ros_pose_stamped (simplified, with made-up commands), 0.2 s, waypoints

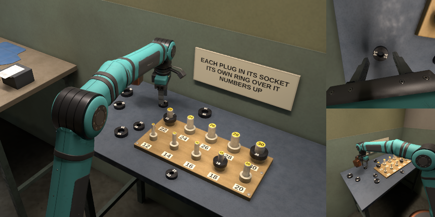R 864 100 22, 0 0 -100, -95 -30 0, 60. Camera -194 -516 830, 71 41 -58, 50 -86 0
pose: {position: {x: 0.8636, y: 0.0997, z: 0.0222}, orientation: {x: 0.808, y: -0.590, z: 0.000, w: 0.001}}
gripper: {position: 0.0601}

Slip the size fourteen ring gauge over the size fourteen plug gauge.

pose: {position: {x: 0.8632, y: 0.0996, z: 0.0090}, orientation: {x: 0.808, y: -0.590, z: 0.000, w: 0.001}}
